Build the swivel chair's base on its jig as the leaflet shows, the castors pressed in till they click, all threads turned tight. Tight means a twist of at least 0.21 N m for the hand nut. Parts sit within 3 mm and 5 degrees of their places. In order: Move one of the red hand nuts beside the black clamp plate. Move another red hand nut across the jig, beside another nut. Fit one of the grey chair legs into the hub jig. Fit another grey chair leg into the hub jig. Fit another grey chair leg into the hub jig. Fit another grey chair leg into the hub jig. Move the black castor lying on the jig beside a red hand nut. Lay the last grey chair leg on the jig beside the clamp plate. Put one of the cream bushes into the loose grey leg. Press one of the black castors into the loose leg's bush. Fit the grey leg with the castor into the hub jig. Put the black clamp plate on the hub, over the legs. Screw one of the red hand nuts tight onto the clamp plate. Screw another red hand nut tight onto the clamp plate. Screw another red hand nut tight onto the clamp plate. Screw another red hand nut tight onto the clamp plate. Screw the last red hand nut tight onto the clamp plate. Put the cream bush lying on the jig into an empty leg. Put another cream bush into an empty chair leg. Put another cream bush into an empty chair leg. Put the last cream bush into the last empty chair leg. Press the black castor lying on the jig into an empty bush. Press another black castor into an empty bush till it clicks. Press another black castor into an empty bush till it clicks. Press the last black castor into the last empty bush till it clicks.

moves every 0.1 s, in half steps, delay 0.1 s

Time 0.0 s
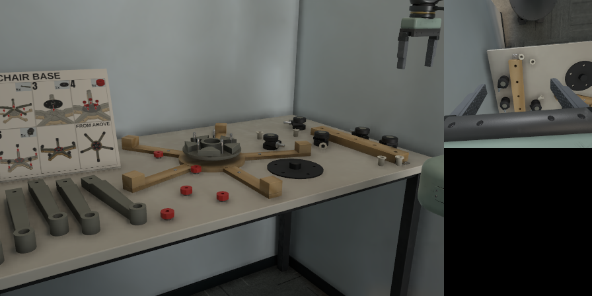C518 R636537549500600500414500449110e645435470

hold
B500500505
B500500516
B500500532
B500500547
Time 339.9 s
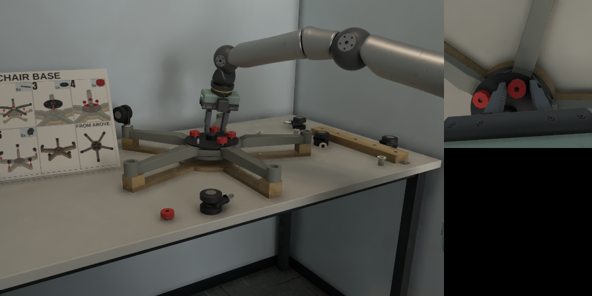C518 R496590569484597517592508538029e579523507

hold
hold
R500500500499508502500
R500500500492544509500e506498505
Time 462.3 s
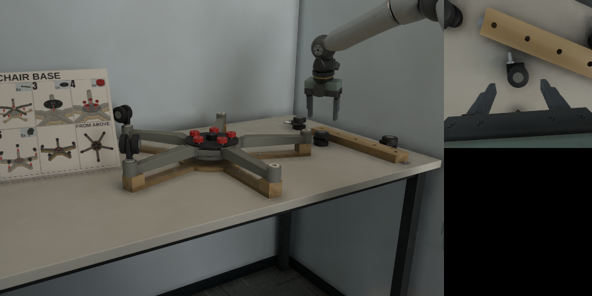C518 R586585596509599514583500445076e636494524

R500528503
R502548504
R502562504
R502564504
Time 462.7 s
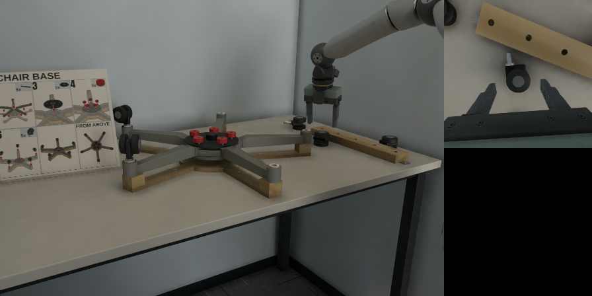C518 R586595597509599514583500445076e634499527

R503558503
R502546501
R500536503
R502524501
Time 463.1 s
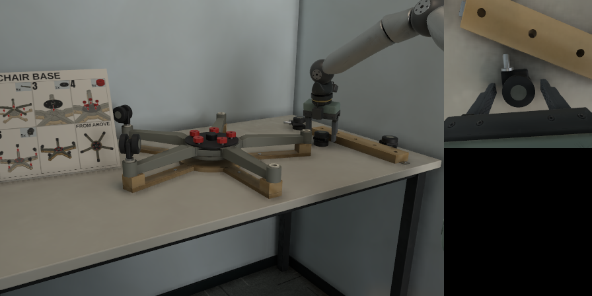C518 R587605598509599514583500445076e633504529

R502514501
R500506500
hold
hold
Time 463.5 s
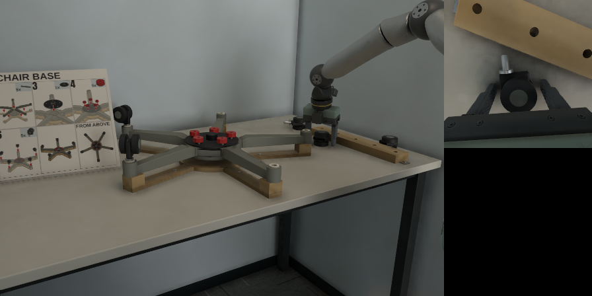C518 R587607598509599514583500445076e633505530

R500500500500500500460
R500500500500500500460
R500500500500500500460
R500500500500500500490
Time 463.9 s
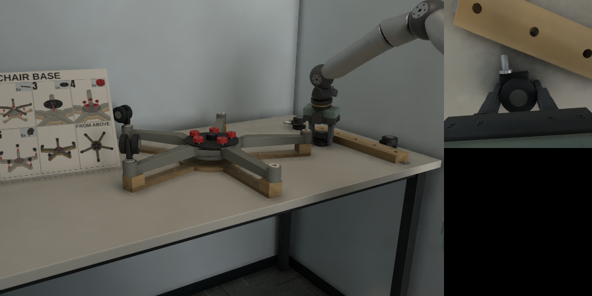C518 R587607598509599514583500445051e633505530

R500500500500500500490
R500500500500500500490
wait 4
R500488500
R496476502502502501500
R478462510508512509500
R453454517514524520500
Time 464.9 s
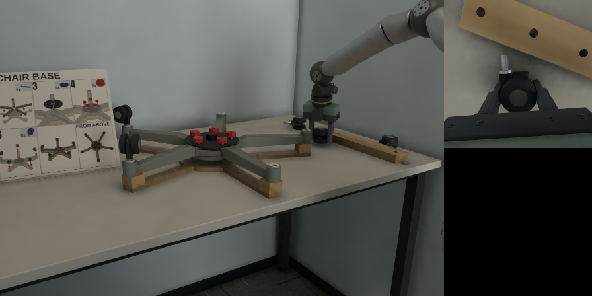C518 R585603599507598516581504441051e633503528

R422454528521538534500e491482489
R398456538524550548500e482488490
R381460544524558558500e470492489
R375458545523558565500
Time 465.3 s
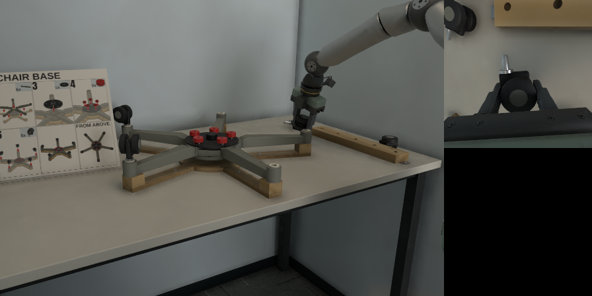C518 R567594605487594531555533423051e631500526

R375458545517556571500
R375456545512552574500
R375456545508548576500
R375456545504544581500
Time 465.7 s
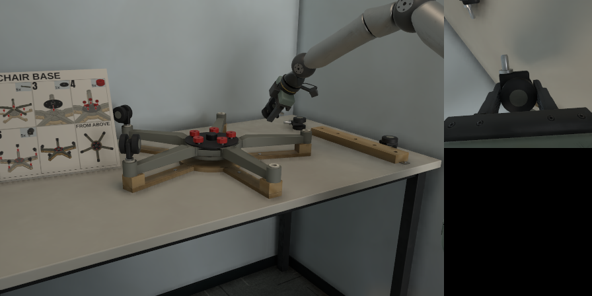C518 R536584616456571555487555418051e616502523

R377454543500540585500
R378452542497534585500
R381454539494526583500
R390462537492520578500
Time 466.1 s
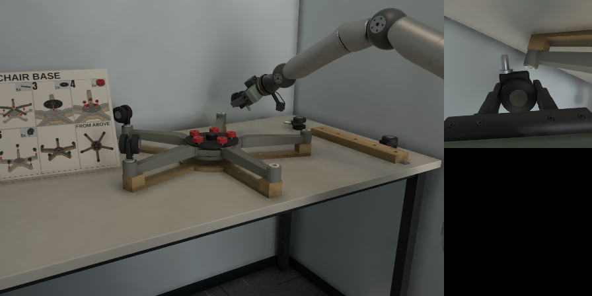C518 R509573625436538567438527426051e601517523

R420480528495512563500
R447500518497506543500
R477512511499504523500
R493518505499502510500
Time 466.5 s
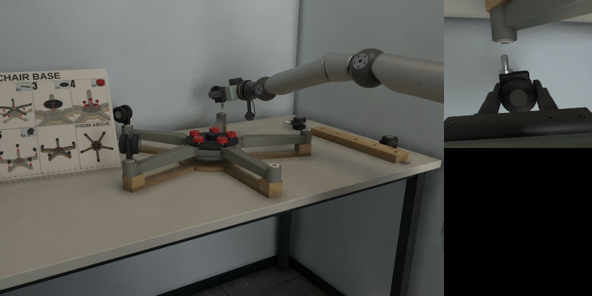C518 R496572630431518570429501430051e595538524

R500510500
R502506501
hold
hold
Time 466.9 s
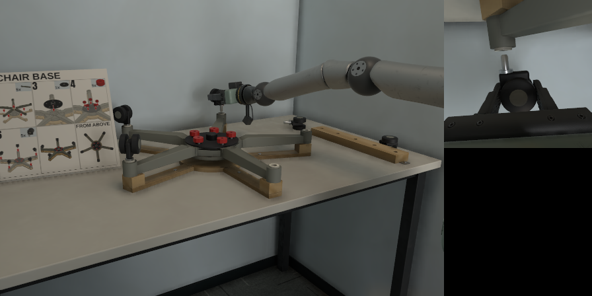C518 R496573630431517571428500430051e595540524

R500504500
R500506500
R498510499
R498514499
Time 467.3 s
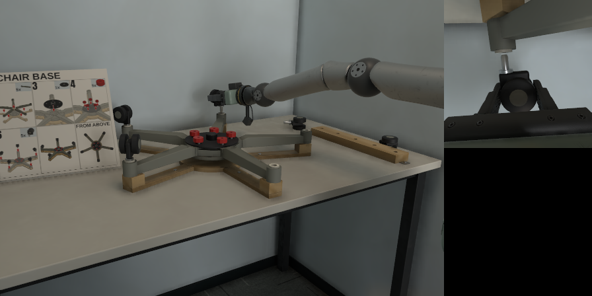C518 R496575630431517571428500430051e595541524

R500518500
R500516500
R500508500
hold
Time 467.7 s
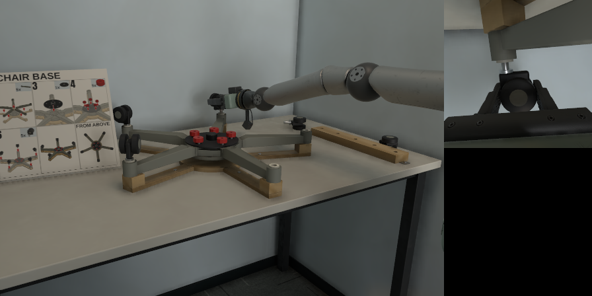C518 R496578630431517571428500430051e595544523

hold
hold
R500508500
R500518500
R500524500
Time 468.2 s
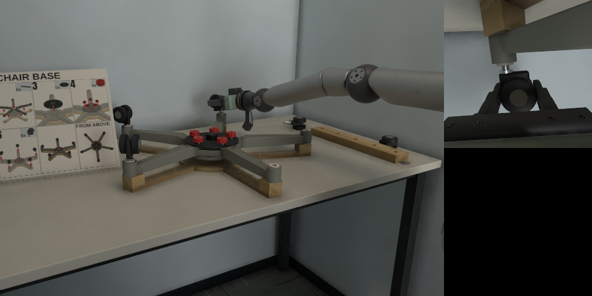C518 R496579630431517570428500430051e595545523

R500522500
R500530500
R500536500
R500536500
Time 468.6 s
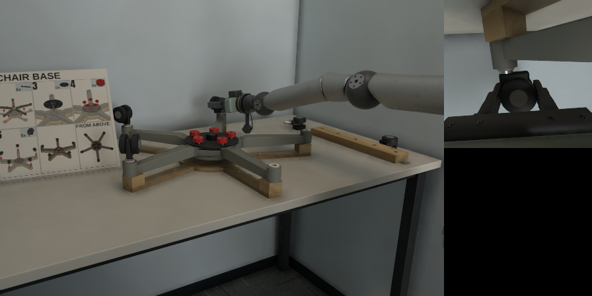C518 R496580630431515571428500430052e594549523

hold
hold
R498530499
R498522499
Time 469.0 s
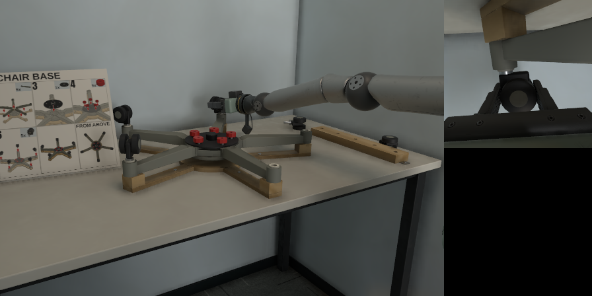C518 R496580630431514571428500430051e594550523

R500512500
R500502500
R500498500
R500494500
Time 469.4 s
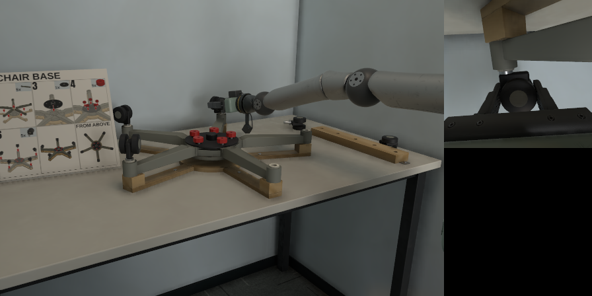C518 R496580630431516571428500430052e594547523

hold
hold
R499492502500500497520
hold
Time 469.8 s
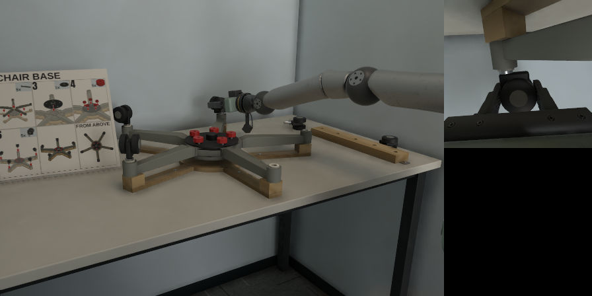C518 R496579630431516571428500430069e594546523

hold
hold
hold
R501502498
hold
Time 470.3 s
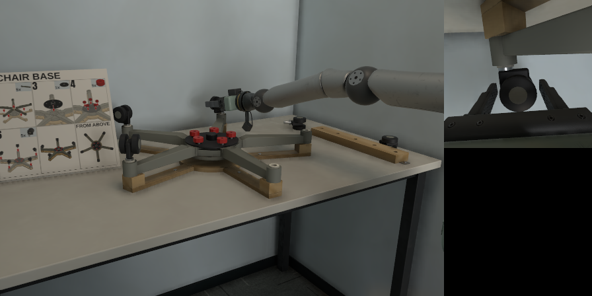C518 R496579630431517571428500430071e594546523

R500500500
hold
hold
R500490500
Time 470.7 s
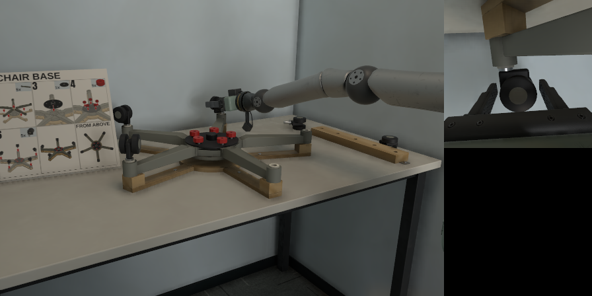C518 R496580630431517571428500430071e594546523

R500478500
R502460501499500502500
R504452501497500503500
R517452502485504511500
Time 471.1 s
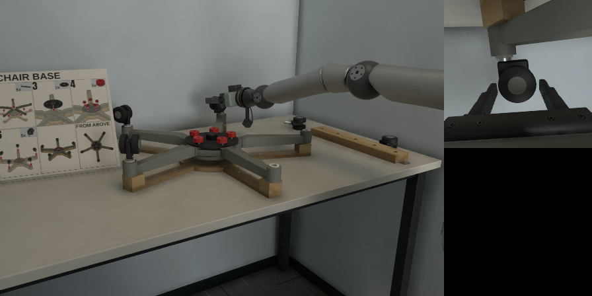C518 R496573630431517571428499430071e595539524

R533466505472508520503
R553484512454512531500
R566502513440516541500
R576510514435520547500
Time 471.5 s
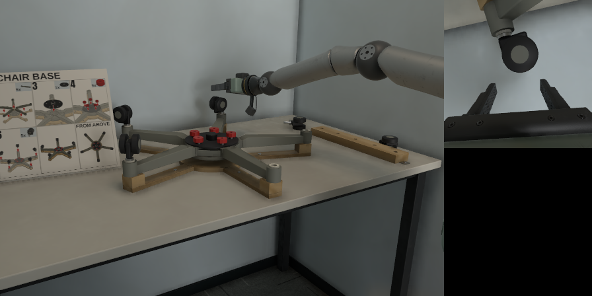C518 R505567632433523570427467441074e606527528

R576512514432524547500
R577514515433528545500
R576512514433530545500
R580514515433532545500
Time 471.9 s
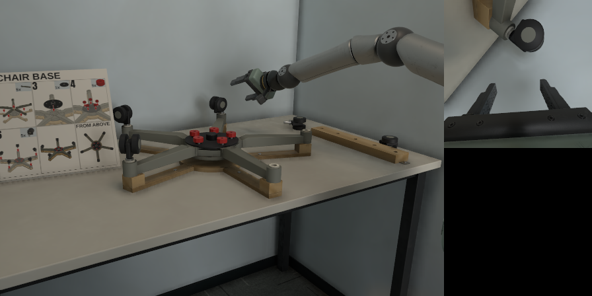C518 R522570635436535568440422484074e618520531

R580512515436534545500
R577512515438538544500
R579514513438540544500
R579510513439542542500
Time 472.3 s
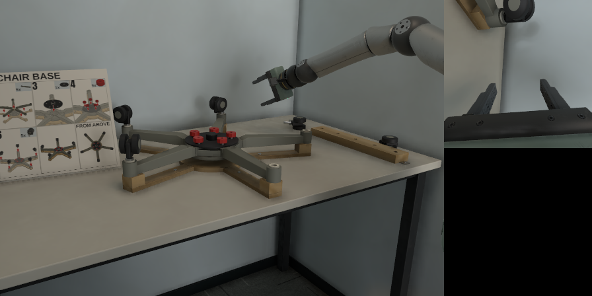C518 R540573638440547565474412539074e625513531

R580512515440544541500
R576512514442546539500
R580512515442550539500
R579512513443552538500
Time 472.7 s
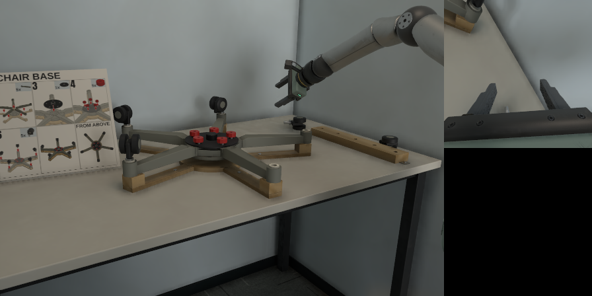C518 R556575641445556561514434574074e625509529

R577512512446554537500
R574512512448554534500
R569510513454550531500
R550510510466538523500
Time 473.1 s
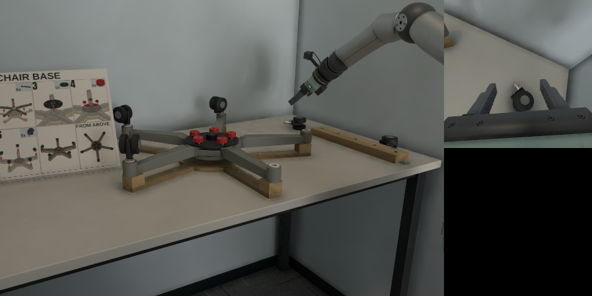C518 R575578644452567556564483575074e624508529

R533506505480526514500
R514502502489514506500
R504500501
hold
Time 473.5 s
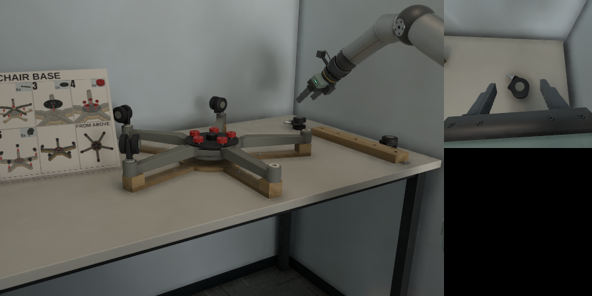C518 R581579645454571554577501564074e623509529

hold
R497510503
R493524508
R488542514
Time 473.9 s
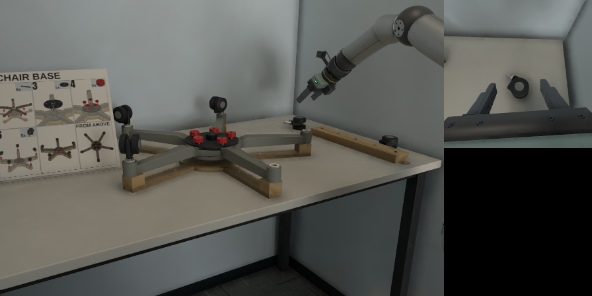C518 R581581646454571554576500565074e623512530

R485554517
R485556517
R488550514
R491542511
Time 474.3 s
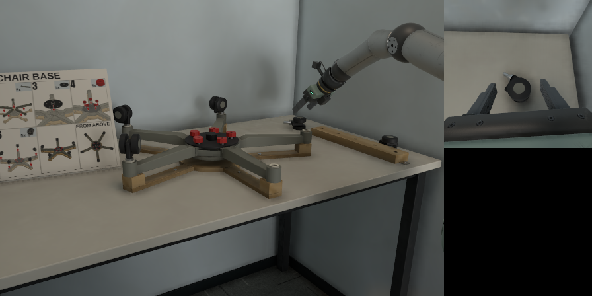C518 R578592649454571554576500565074e621524533

R495532509
R496520505
R499512502
R499506502
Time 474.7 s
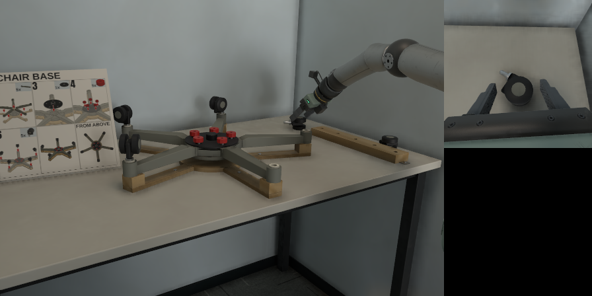C518 R576598650454571554576500565074e621530534

hold
hold
R500500500500500500460
R500500500500500500460
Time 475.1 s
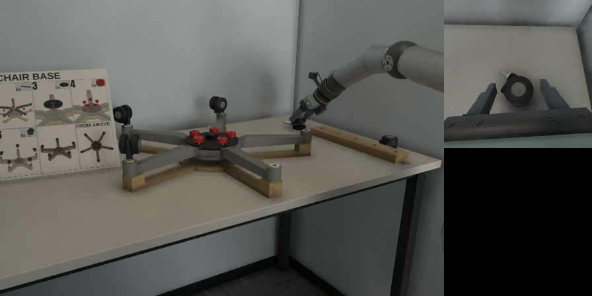C518 R576599651454571554576500565070e621531534

R500500500500500500460
R500500500500500500490
R500500500500500500490
R500500500500500500490
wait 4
R500490500
R501480498
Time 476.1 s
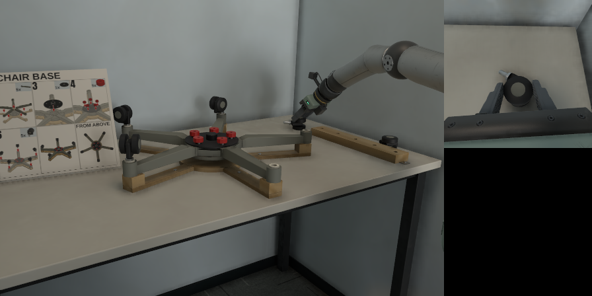C518 R576598651454571554576500565049e621530534

R499470492500504500500
R497466482498512499500
R491470462497526497500
R489482445498538499500
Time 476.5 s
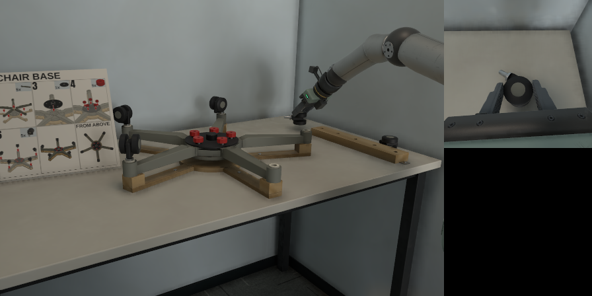C518 R576592646460571558583501556049e617517530

R490494438500542500500
R493502441500540500500
R495514458501530498500
R499522477503518500500
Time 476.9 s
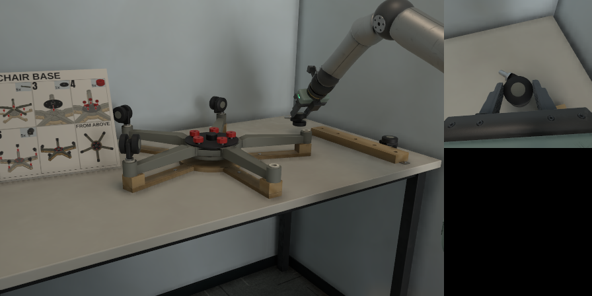C518 R574592634478571567595500531049e604504519

R502530491
R500528497
R498522499
R497512500
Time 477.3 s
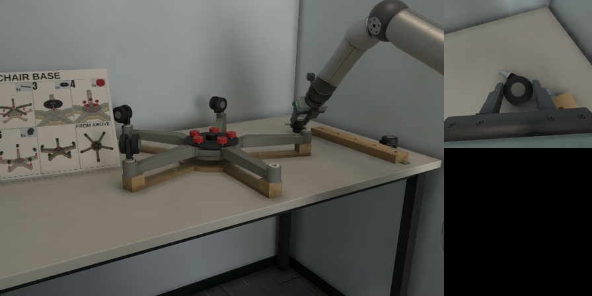C518 R574598633480570568596500528049e603506520

R500504500
R500502500
hold
R500500500
R500500500500500500521
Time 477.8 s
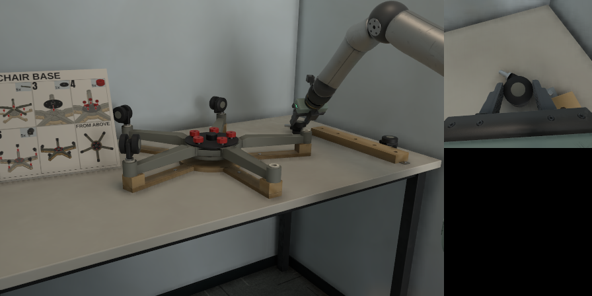C518 R574598633480570568596500528049e603507520

hold
hold
hold
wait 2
R500488500
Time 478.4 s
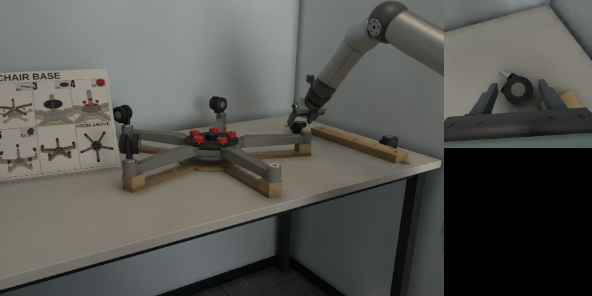C518 R574598633480570568596500528070e603507520

R500476500498496499506
R504466498494484498500
R507464498491466495500
R510470495490442494500
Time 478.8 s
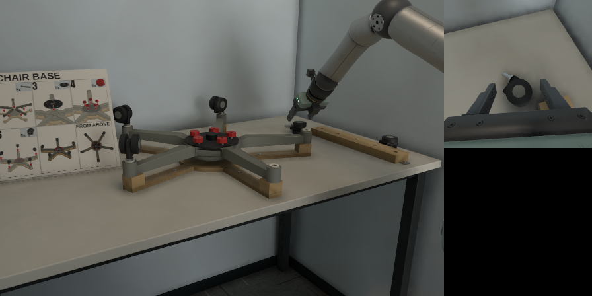C518 R575592633473573562591499541076e608503521

R509480492490420496500
R514482493497412503500e621534550
R515482492505416510500e601554546
R514486493506436511500e566556534
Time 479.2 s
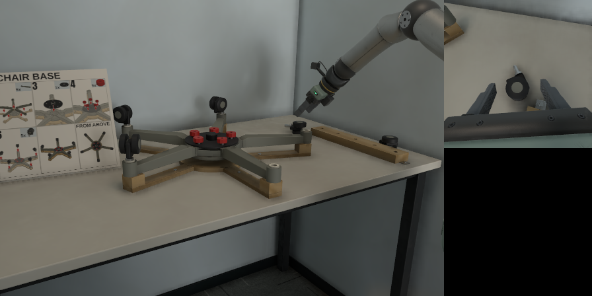C518 R577588631442574534551500586076e631509530

R507492495505458510500
R504496498502480507500
R501500498500494503500
hold
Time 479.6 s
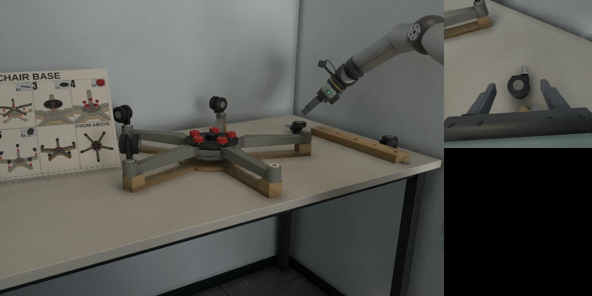C518 R578586630433571523533500594076e636515533

hold
R497510503
R492524503
R485542505
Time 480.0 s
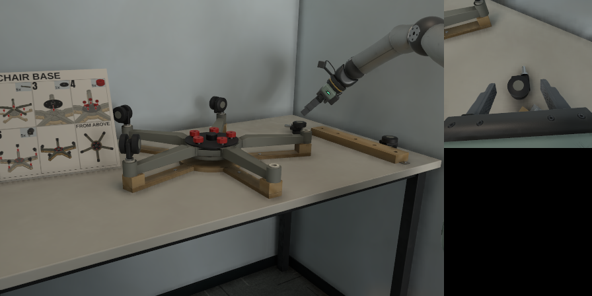C518 R577589631433571523533500594076e635517534

R481552507
R479556506
R482552505
R488542505
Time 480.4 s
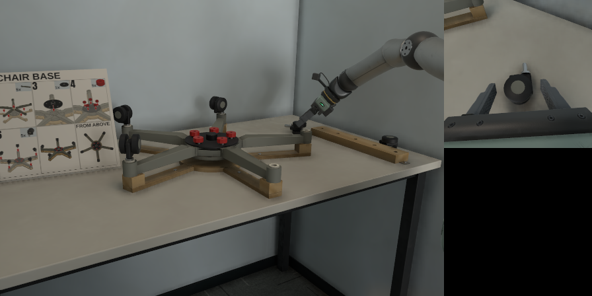C518 R573601632433571523533500594076e632528536

R490532505
R493520502
R497514500
R499504502
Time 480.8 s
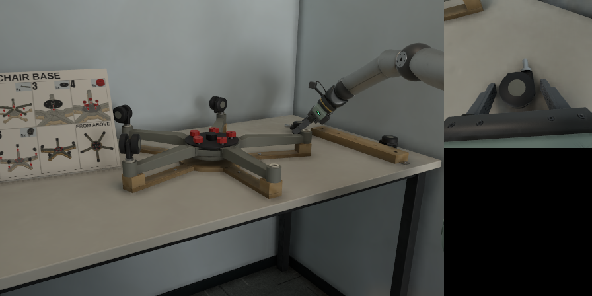C518 R572606633433571523533500594076e631533537

hold
hold
R500500500500500500460
R500500500500500500460
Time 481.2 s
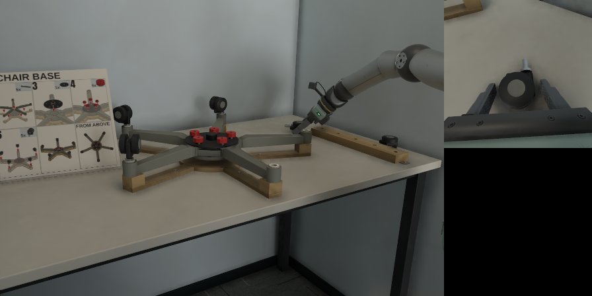C518 R571606633433571523533500594055e631533537

R500500500500500500460
R500500500500500500490
R500500500500500500490
R500500500500500500490
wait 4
R498490499
R500478497501500498500
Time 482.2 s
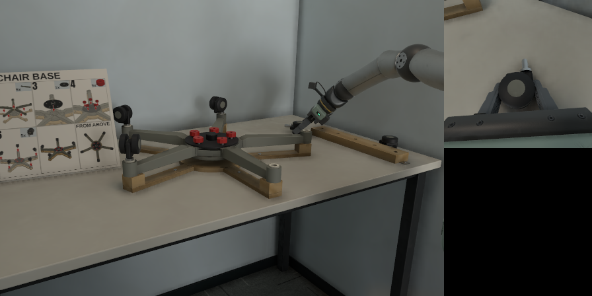C518 R571606633433571523533500594052e631533537

R501462487506496490500
R501454472511492478500
R498456445519486461500
R499462422526478443500
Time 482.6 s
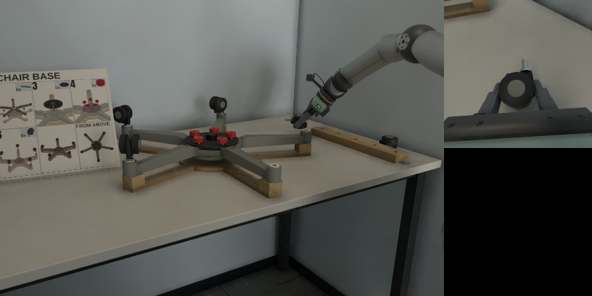C518 R571597626445579527526486596052e627513531

R501460408528472432500
R505458403528470426500
R505456403522468424500
R503456406518468422500
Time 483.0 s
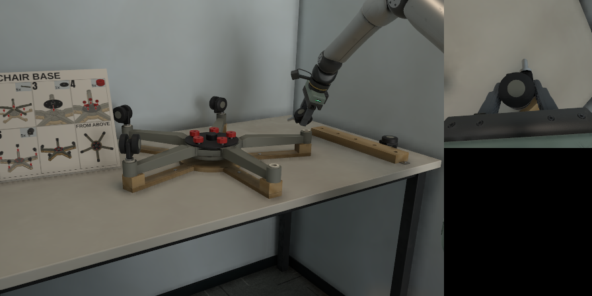C518 R572588605484592536489462592052e606488510

R503456406512470423500
R502452403509470423500
R504448402505470419500
R502452403500472418500
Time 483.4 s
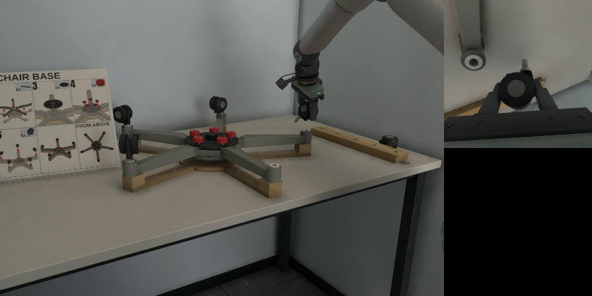C518 R573578584527586544448475581052e584483483

R499468422499478432500
R501488445497486449500
R501506469497494470500
R498514487499498489500
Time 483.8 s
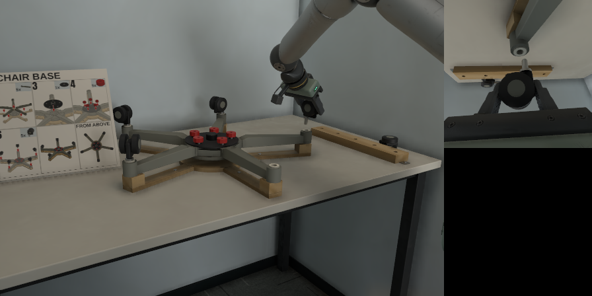C518 R573574571552571547433499574052e574488471

R500510497
R500504500
hold
hold
R500500500501500498500
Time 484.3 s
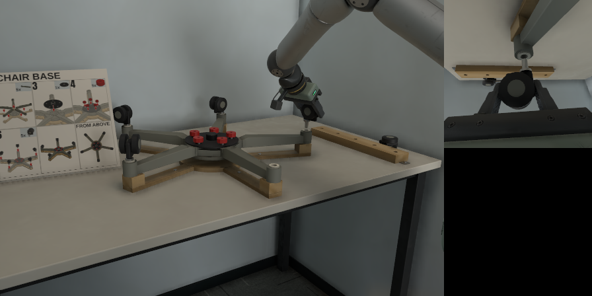C518 R573576570552571547433500574052e573489470

hold
R500504500
R500506500
R500510500
